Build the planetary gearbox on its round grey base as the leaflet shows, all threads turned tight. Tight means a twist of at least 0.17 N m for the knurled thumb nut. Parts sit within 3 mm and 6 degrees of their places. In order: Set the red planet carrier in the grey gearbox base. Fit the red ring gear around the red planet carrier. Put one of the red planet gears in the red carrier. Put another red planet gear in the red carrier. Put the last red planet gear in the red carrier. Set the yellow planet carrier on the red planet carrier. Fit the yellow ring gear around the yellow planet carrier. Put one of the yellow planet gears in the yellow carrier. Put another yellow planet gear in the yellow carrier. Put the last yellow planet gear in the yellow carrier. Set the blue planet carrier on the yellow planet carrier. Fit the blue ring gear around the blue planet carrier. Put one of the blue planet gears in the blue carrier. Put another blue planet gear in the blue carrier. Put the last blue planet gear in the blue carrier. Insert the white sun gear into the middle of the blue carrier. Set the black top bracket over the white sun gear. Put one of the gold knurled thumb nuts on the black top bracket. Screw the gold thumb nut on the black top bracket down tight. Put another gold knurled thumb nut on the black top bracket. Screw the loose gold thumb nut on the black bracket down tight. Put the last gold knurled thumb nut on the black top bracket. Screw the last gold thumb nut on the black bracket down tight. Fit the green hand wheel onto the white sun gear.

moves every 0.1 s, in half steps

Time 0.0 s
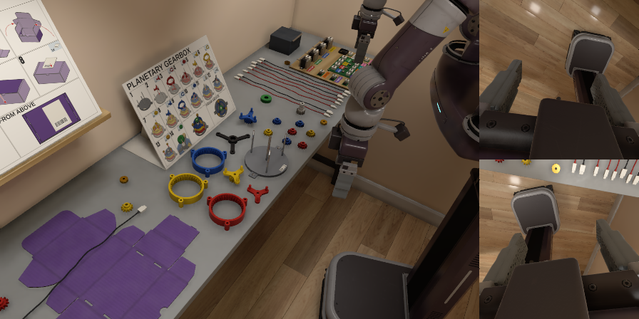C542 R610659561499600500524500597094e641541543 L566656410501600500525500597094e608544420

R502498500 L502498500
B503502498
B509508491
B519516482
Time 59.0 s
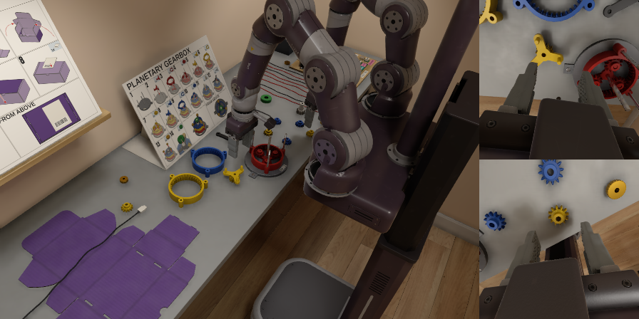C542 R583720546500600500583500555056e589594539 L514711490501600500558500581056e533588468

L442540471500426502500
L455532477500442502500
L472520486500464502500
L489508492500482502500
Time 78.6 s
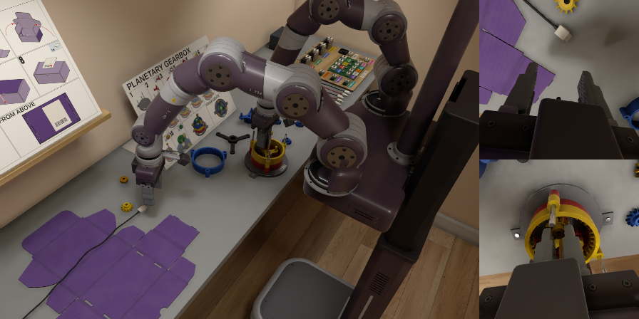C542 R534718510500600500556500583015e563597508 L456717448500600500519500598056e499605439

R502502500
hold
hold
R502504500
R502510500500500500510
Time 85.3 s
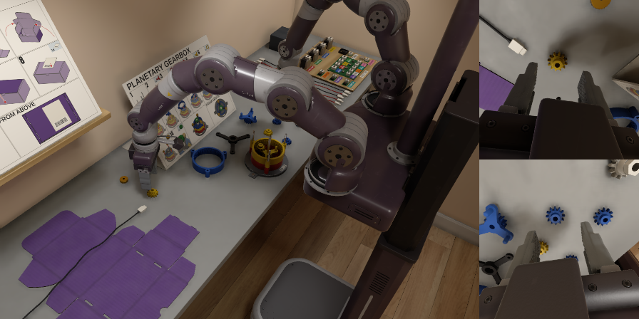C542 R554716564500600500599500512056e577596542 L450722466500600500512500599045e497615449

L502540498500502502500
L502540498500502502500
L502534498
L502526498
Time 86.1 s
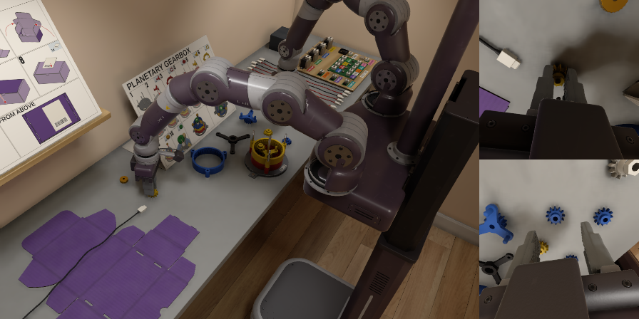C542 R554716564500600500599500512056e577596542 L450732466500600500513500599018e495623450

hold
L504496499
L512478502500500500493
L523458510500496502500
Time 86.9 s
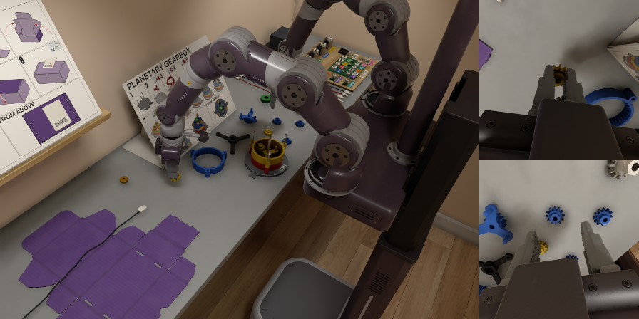C542 R554716564500600500599500512056e577596542 L469720475499600500502500600015e505607455

L621456555500478498500
L623456555500478498500
L621456553501480496500
L623454555501480496500
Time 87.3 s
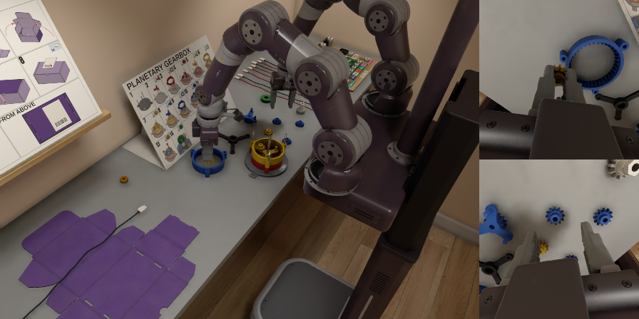C542 R554716564500600500599500512056e577596542 L494711486499600500487500599015e520594462

L621456555501480496500
L621456555500478498500
L621456553500478498500
L623458553501478496500
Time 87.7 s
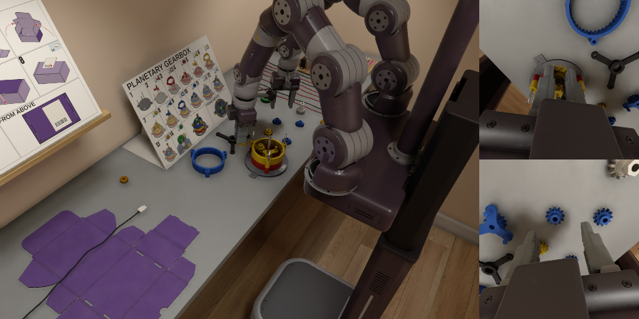C542 R554716564500600500599500512056e577596542 L519702497499600499472501596015e537585467

L623466555501480496500
L621476555500480498500
L608500549500482498500
L587524538503486496500
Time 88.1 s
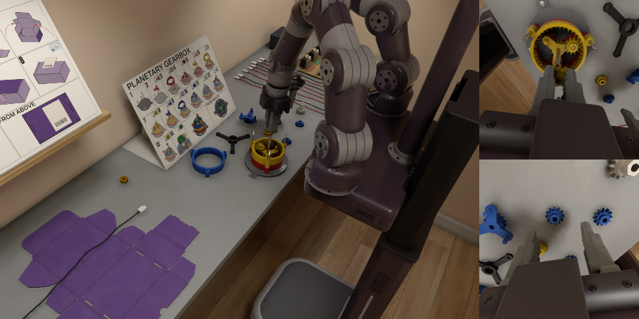C542 R554716564500600500599500512056e577597542 L540699507499600499460501592015e552583471

L550548520503492496500
L519562507
L504564501
L500554500
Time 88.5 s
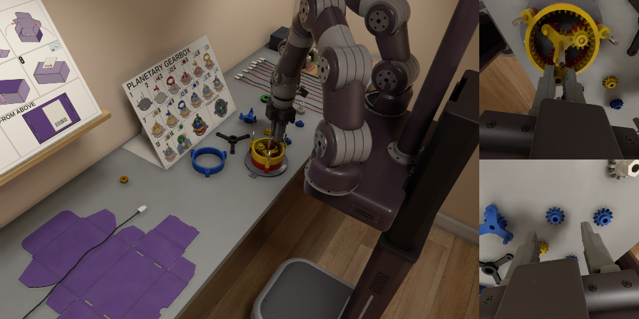C542 R554716564500600500599500512056e577597542 L546712510500600499457501590015e553590479

L500532498
hold
hold
hold
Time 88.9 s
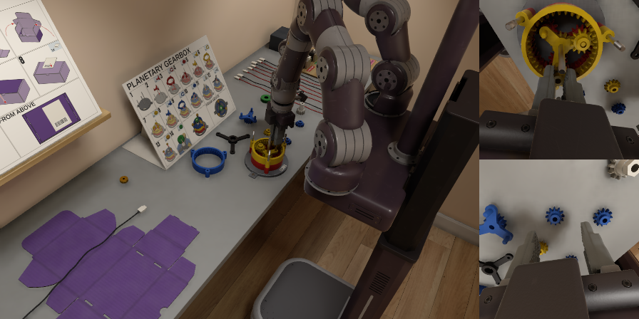C542 R554716564500600500599500512056e577596542 L546715510500600500457500590015e553593481

hold
hold
hold
L501498496
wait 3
L501506496500494500500
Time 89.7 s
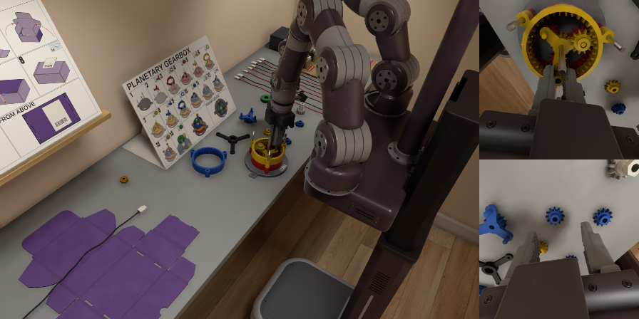C542 R554716564500600500599500512056e577596542 L546715509500600500457500590015e553593481

L501512496500490502500
L501514496
L500514498
L500516498
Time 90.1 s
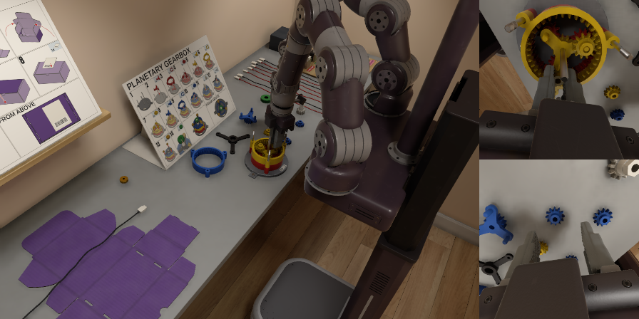C542 R554716564500600500599500512056e577596542 L546718509500600499453500588015e553595483

L501514496
L501508496
hold
hold
hold
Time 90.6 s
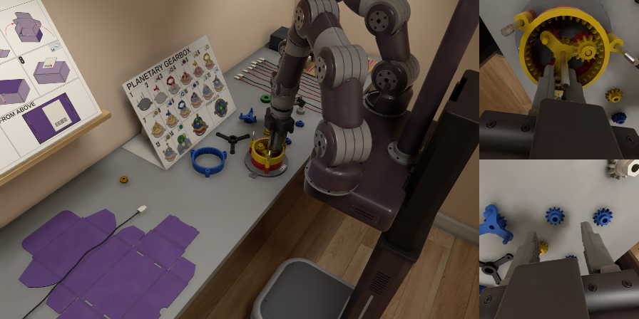C542 R554716564500600500599500512056e577596542 L546720509500600499453500588015e552597484

L500504500502504498500
L500508500502508498510
L500506500502506500508
hold
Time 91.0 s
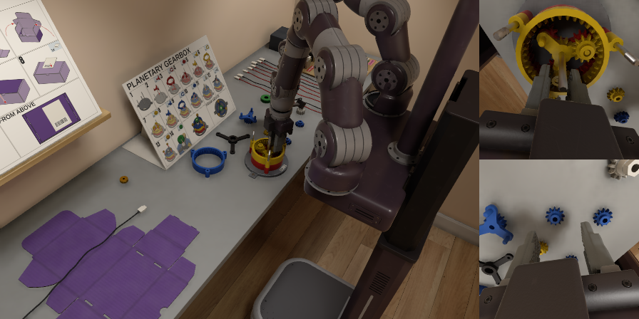C542 R554716564500600500599500512056e577596542 L546721509500600500456500590023e552598484

L502498498500500500500
L501494496
L501476496
L501454496
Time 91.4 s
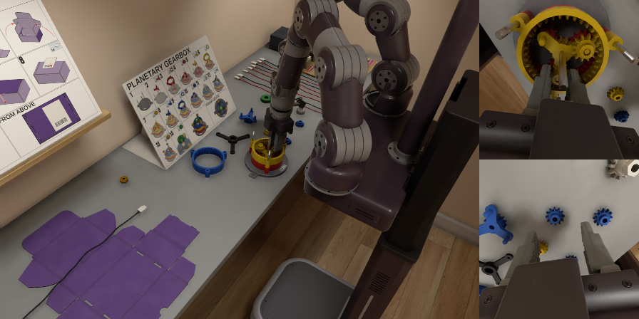C542 R554716564500600500599500512056e577596542 L546720509500600500456500590023e552597483

L500428498
L497416495500504500500
L469424491500514500500
R499498494 L438446480498528500537
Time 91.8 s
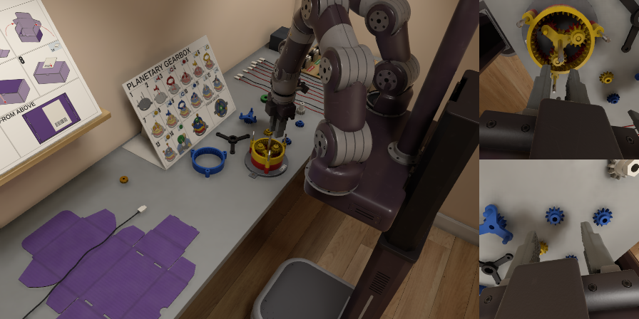C542 R554716564500600500599500512056e577596542 L544704509500600501460499592023e553586474

R487502480 L407476474498542500500
R474508462 L387500468498552500500
R461512439 L380520465500554502500
R454514428 L380530465500556502500
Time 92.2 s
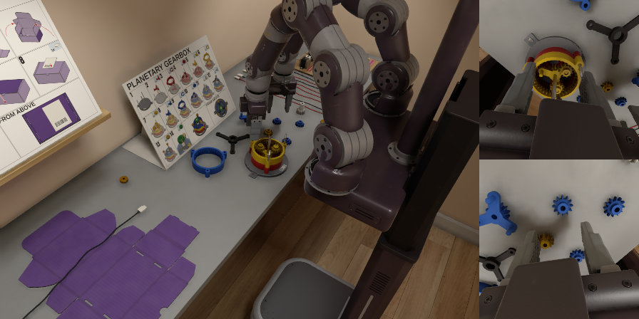C542 R549718557500600500599500512056e573598538 L522703504501600500493500600060e541586470

R461512435 L384536466500556502500
R471508451 L384538468500556502500
R484504473 L389536469500552502500
R496500489 L399534470499548504500
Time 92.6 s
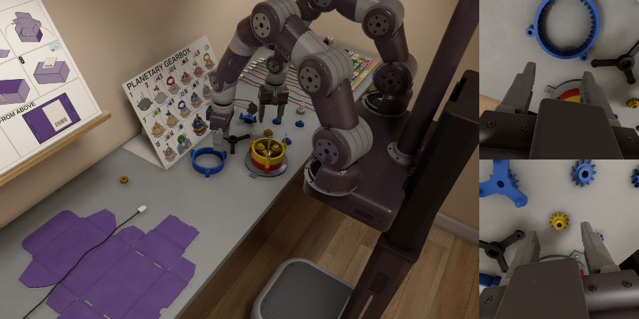C542 R543720547500600501599500511056e568599532 L499711498502600500531500595060e525595469

L420526478499538504500
R502498498498500500500 L444518483500528502500
L471510490
hold
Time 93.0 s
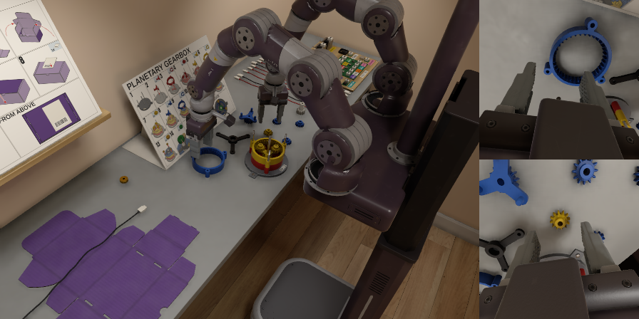C542 R543720546500600500599500511056e568599532 L487715494502600500550500587060e517601467

hold
hold
hold
R502512500500502500474 L489498482502502502500
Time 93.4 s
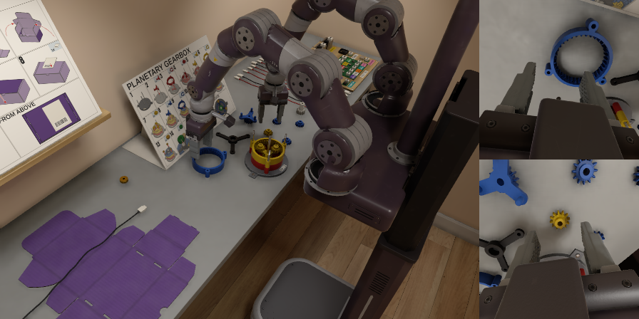C542 R543720546500600500599500511056e568599532 L486715494501600499550500587060e517601467

R502528500 L476498462
R502540500 L462498442
R502540500502500502500 L454498432
R502534500 L459498439
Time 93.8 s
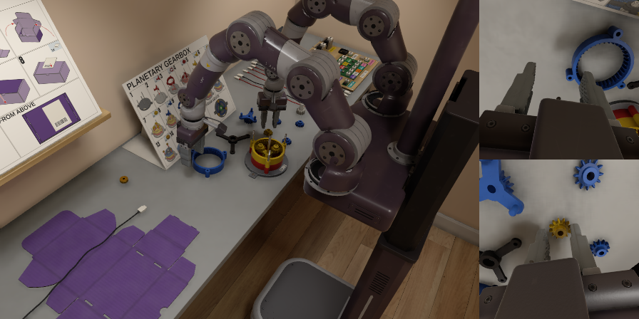C542 R543728547500600500599500511030e565605534 L479715484500600501551499586060e513600461

R502524500 L471498453
R502514498 L486498474
R502504498500500500479
hold
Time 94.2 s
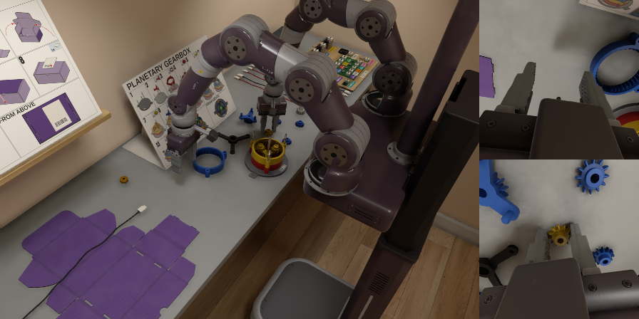C542 R543731547500600500599500511030e564608535 L475715478500600501551499586060e511600457

hold
hold
R502494500
R501478496
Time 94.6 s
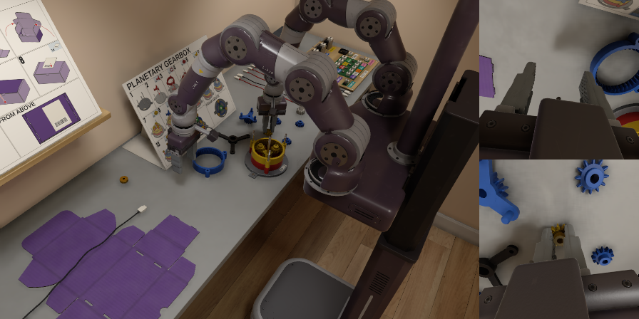C542 R543731547500600500599500511016e564608535 L475715478500600500551500586060e511600457

R500456488500502500500
R498436463500506500500
R497422439500508500500
R496414422500510500500
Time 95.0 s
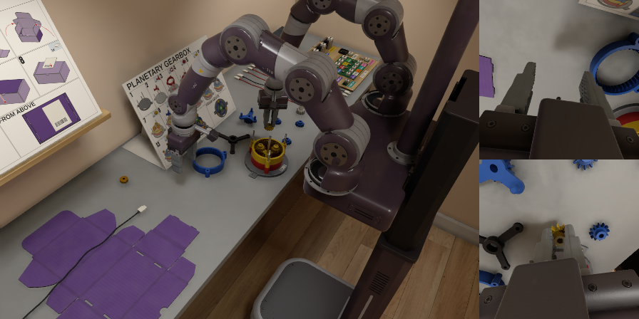C542 R542719540499600501600500507016e568598528 L475715478500600500551500586060e511600457

R495410414500510500500
R494412408498512500500
R493420404498512498500
R492438394498512498500
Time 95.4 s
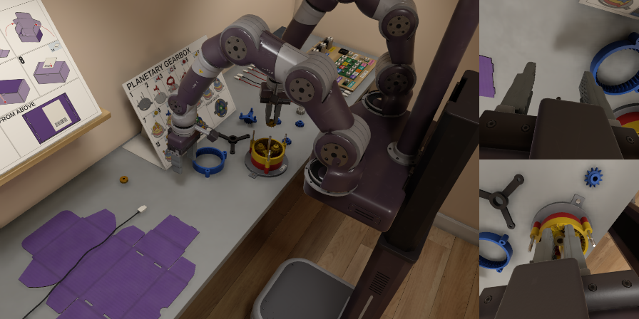C542 R541703524499600501600501500016e575584513 L475715478500600500551500586060e511601457

R491464387498512500500
R495502404498510500500
R497532431
R499554465
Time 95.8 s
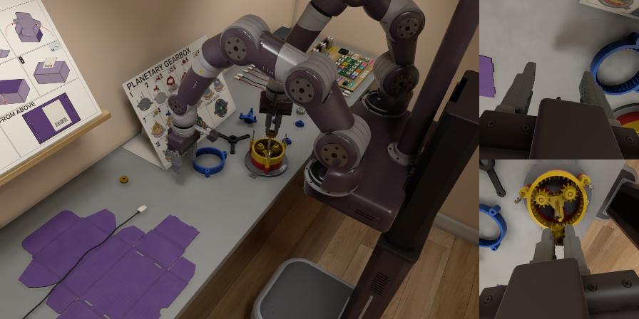C542 R539700502500600501600500493016e575583503 L475715478500600500551500586060e511601457

R500564488
R502560498498502502500
R504550501
R504528501
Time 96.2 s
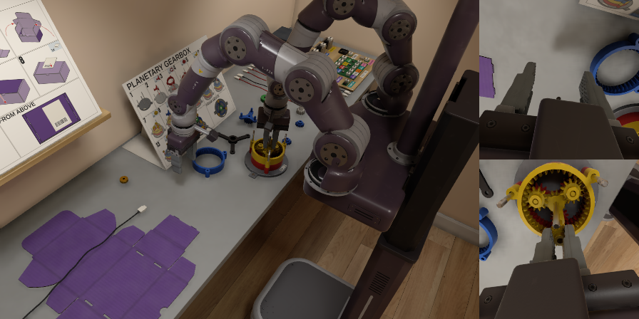C542 R538712501500600500600500492016e568591502 L475715478500600500551500586060e511601457

hold
hold
L502498500
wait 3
L504498501
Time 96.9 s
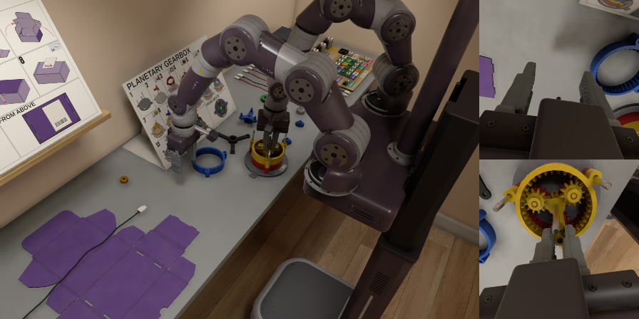C542 R538714501500600500600500492016e567592502 L475715478500600500551500586060e511601457

hold
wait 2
R502506498500498500500
R502514498
R502516498498498500500
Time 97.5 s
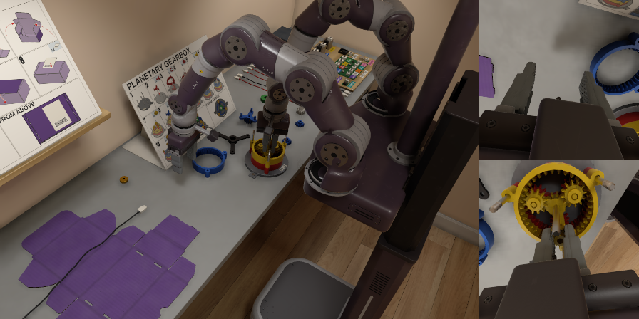C542 R538716500500600500600500493016e566594502 L475715478500600500551500586060e511601457

R504516501
R504516501
R502514500
hold
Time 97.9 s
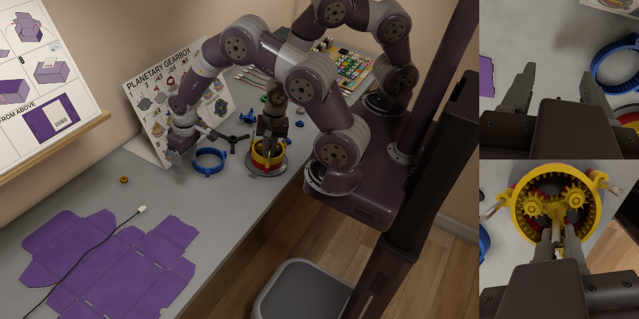C542 R539719501500600499600500493016e564596502 L475715478500600500551500586060e511601457

hold
hold
R504506501
R504510501502500500510
R504508501502502500507
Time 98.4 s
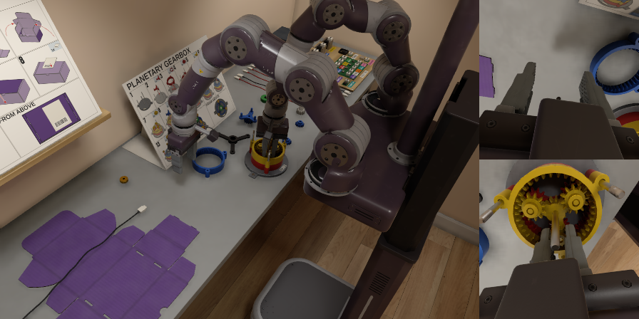C542 R539720501500600499600500493018e563597502 L475715478500600500551500586060e511601457

R502498498
R502478500
R502456500 L505498505
R502432500 L517498521
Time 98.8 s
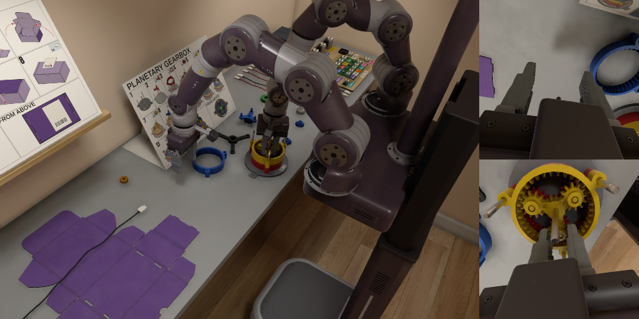C542 R539718501500600500600500492023e565594502 L475715478500600500551500586060e511601457

R501420504 L530498539
R498422524500502500500 L545496564
R494438550500504498533 L553496577
R487468583500508498500 L548498570
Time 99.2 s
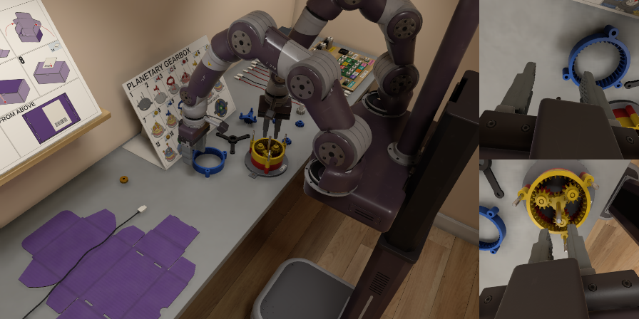C542 R538701505500600500600500491028e574584505 L483715489500600500551500586060e516600464

R481496608500510498500 L538500552500500500500
R479518620500512500500 L520500527
R480528618502512500500 L507498509
R482534619502512500500
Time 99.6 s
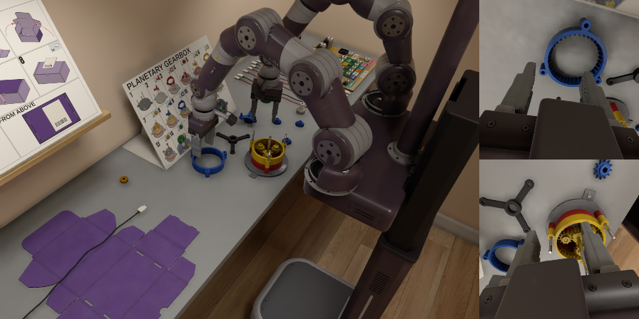C542 R534703526500600499599500484056e571588518 L488715496500600499551501586060e519601469

R482538617504512501500
R482540619504512501500
R480540616502512500500
R481538608502510500500
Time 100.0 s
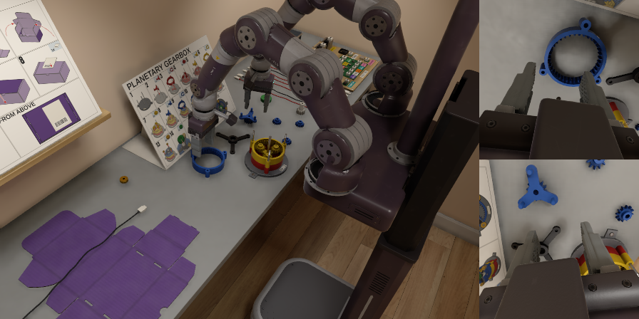C542 R529711553501600499597499475056e566599533 L488715496500600500551500586060e519601468

R485536599502510502500
R490528577502508502500
R492518553502506500500
R496508528504502501500
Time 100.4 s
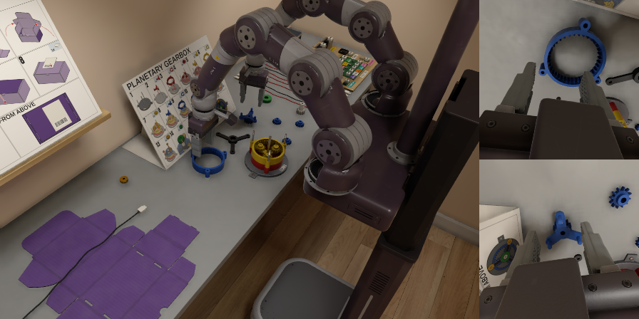C542 R527717569501600499595499469056e564608543 L488715497500600500551500586060e519601468

hold
hold
hold
hold
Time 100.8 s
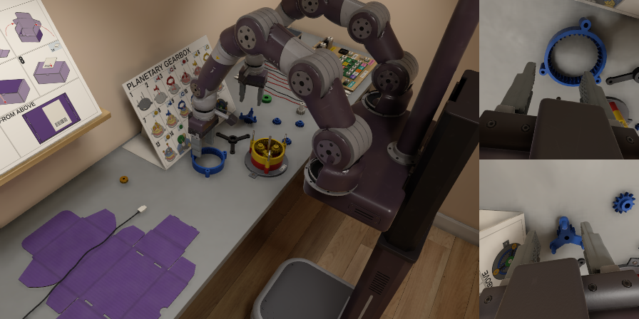C542 R527718571500600500595500469056e564609543 L488715497500600500551500586060e519601468

hold
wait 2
R507512495500500500466 L501498496
R511524494
R511530496498502500500
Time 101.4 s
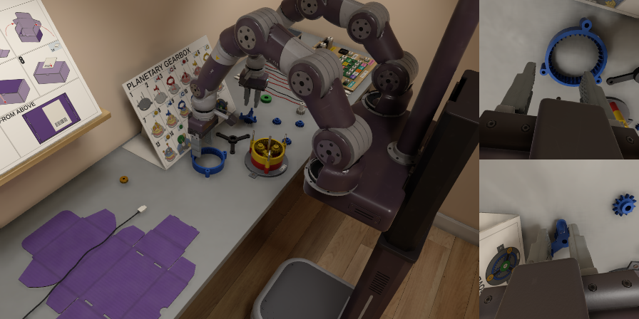C542 R528721570500600500595500469022e564610544 L488715496500600500551500586060e519601468

R507528497
R504526499
R502522498
R502512498
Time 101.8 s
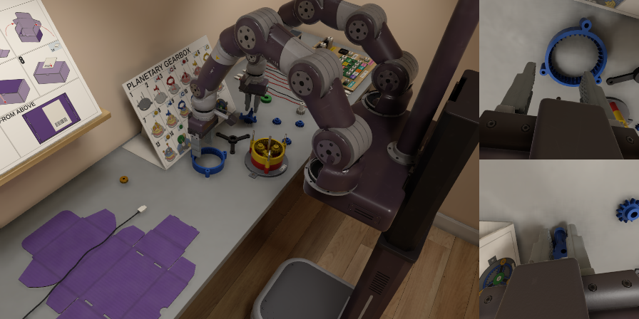C542 R528726570501600499595499468022e563614545 L487715496500600500551500586060e519601468

R500502498502500502478
hold
hold
R502498498
R502494498
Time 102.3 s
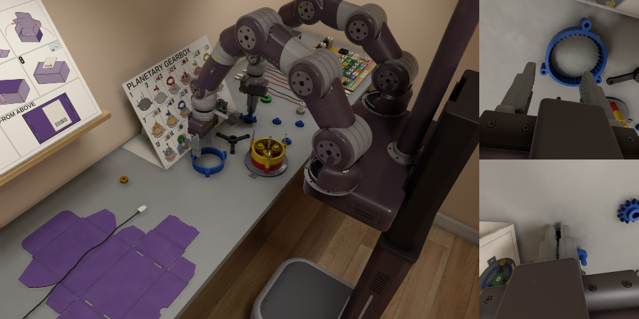C542 R528727570500600500595500468006e563614545 L488715496500600500551500586060e519601468

R502474498
R501450494500496500500
R502428472500482500500 L502498498
R505416444498464500500
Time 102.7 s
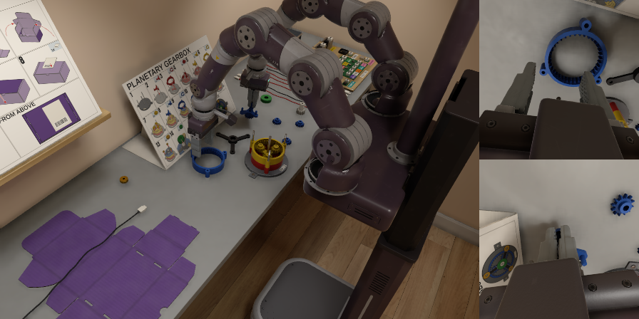C542 R528718568499600500596501473006e565607542 L488715496500600500551500586060e519601468

R509418414498446498500
R511426392498430498500
R510432382498424498500
R510436382498424500500
